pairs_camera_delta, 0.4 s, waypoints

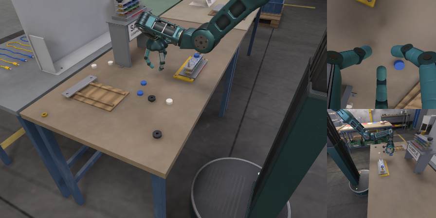R -27 -212 1118, 3 76 65, -57 54 -61, 37, tips 0 -27 152, 23 13 152, -23 13 153. Base. Camera 1442, -2 -76 -65

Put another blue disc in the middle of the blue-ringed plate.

position x=-70 y=+50 z=-14 rotation rx=-0.4 ry=-8.3 rz=-6.4 grip=+1 thumb thumb_x=+0 thumb_y=+0 thumb_z=+0 index index_x=+0 index_y=+0 index_z=+0 middle middle_x=+1 middle_y=+0 middle_z=+0
